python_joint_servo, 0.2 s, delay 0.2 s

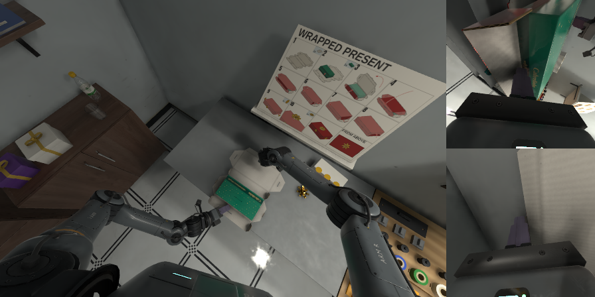R joints 53 20 -93 62 -38 -44 46, 580 -163 28, 44 -16 -88, -82 32 -47, 0. L joints 21 33 -112 94 41 -18 -56, 239 -2 14, 54 -63 -56, 37 -43 83, 0. Torso joints 582. Base. Camera 216 14 891, 37 9 -92, 24 -97 0
right.servo_j([0.929, 0.349, -1.614, 1.078, -0.660, -0.775, 0.795])
right.gripper.move(0.000)
left.servo_j([0.360, 0.575, -1.953, 1.633, 0.717, -0.308, -0.972])
left.gripper.move(0.000)
torso.move(0.582)
base.move(0.000, 0.000, 0.000)

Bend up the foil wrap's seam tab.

right.servo_j([0.918, 0.334, -1.626, 1.058, -0.641, -0.780, 0.788])
left.servo_j([0.359, 0.570, -1.952, 1.622, 0.707, -0.318, -0.967])
